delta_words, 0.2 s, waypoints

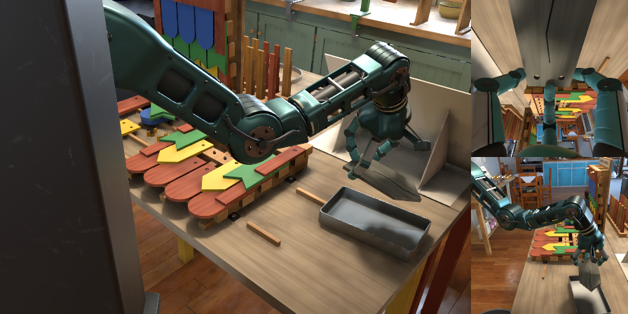R 262 478 776, -25 93 25, -94 -17 -30, 51, tips 0 -51 153, 43 25 153, 1 0 145. Base. Camera 633, 1 53 85, 100 -1 0

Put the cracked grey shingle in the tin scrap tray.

R down 19 close 15t500509499i489494499m500500500 B500500500
